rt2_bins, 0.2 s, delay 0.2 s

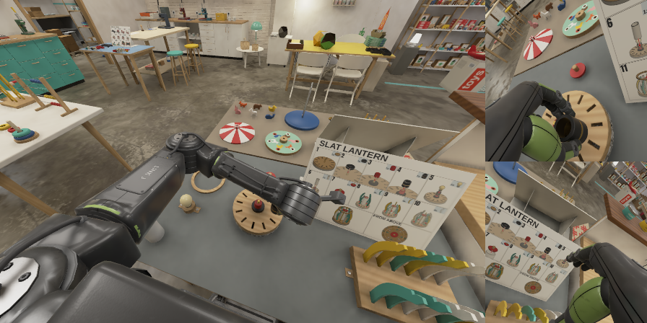R 351 -342 1196, 1 0 -100, 97 -25 1, 96, tips 15 -12 123, 21 106 124, 4 106 125, -13 107 122, -28 104 102. L 387 -8 933, 0 0 -100, -92 -40 0, 29, tips 15 -23 124, 25 -66 125, 6 -68 125, -10 -42 57, -21 -41 51. Base. Head 17 46. Camera 99 21 1411, 67 21 -72, 30 -96 0

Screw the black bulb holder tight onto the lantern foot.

0 128 128 128 128 128 128 0 128 128 128 128 128 128 128 128 128 128 128 128 128 128 128 133 142 125 128 128 165 217 128 128 128 128 128 128 128 128 128 128 128 128 128 128 128 128 128 128 128 128
